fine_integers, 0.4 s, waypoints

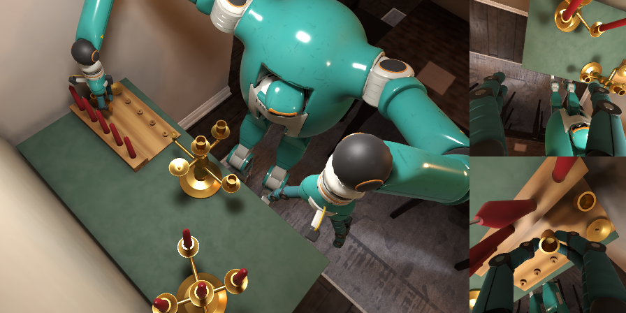R 355 -531 92, 0 -1 -100, -77 -64 1, 20, tips 0 -18 145, 12 18 147, -12 19 146. L 489 208 442, 0 0 -100, 0 -100 0, 126, tips 0 75 145, 12 -74 147, -12 -74 147. Base. Camera 746 138 1014, -44 -17 -88, -52 85 10
35488,-53131,9175,28333,-13363,32,2021,0,-1843,14503,1152,1843,14655,-1152,1932,14582,48950,20814,44151,31407,23,17,12610,0,7514,14545,1151,-7407,14654,-1151,-7407,14654,0,0,0

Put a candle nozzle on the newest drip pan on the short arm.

35996,-50362,20898,30720,-6118,-117,566,0,-735,14113,1152,824,14331,-1151,1153,14305,48910,20827,44179,31406,23,22,12610,0,7516,14543,1152,-7410,14652,-1152,-7410,14652,11,-15,3
